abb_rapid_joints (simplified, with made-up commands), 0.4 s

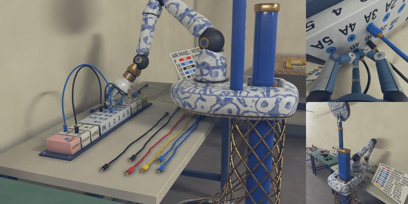R joints 29 49 34 133 -2 -28 -46, 522 93 75, 57 32 -76, 61 46 65, 0, tips 0 0 138, 10 6 144, -12 2 145. Torso joints 596. Base. Camera -127 1542 530, 27 -92 -27, -96 -28 -3
MoveAbsJ [29.0,48.6,33.7,132.5,-2.2,-28.3,-45.6], v10, fine, tool0;
g_MoveTo 0.0;
Set_thumb [0.0,-0.1,138.0];
Set_index [10.0,5.5,144.3];
Set_middle [-12.0,2.5,144.8];
Set_torso [596.1];
Set_base [0.0,0.0,0.0];

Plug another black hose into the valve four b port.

MoveAbsJ [26.6,48.7,31.8,131.1,-0.1,-26.1,-46.2], v30, fine, tool0;
g_MoveTo 19.0;
Set_thumb [0.0,9.9,130.5];
Set_index [-18.6,-10.5,119.2];
Set_middle [19.1,-10.5,119.3];
Set_base [0.0,-0.2,0.0];
